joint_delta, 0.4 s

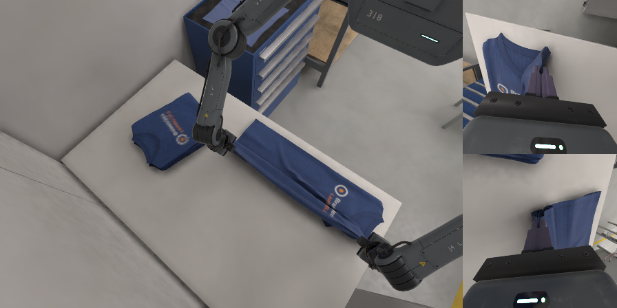R joints 55 29 -96 51 -72 -2 22, 407 -310 66, -35 0 -94, -94 0 35, 4. L joints 54 30 -93 50 -72 -3 19, 410 322 67, -34 0 -94, 94 0 -34, 5. Torso joints 647. Base. Camera 733 15 1029, -29 -29 -91, -63 78 -5

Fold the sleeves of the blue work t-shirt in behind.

R499398461299513567419496 L503384455277510574412498 B500500500
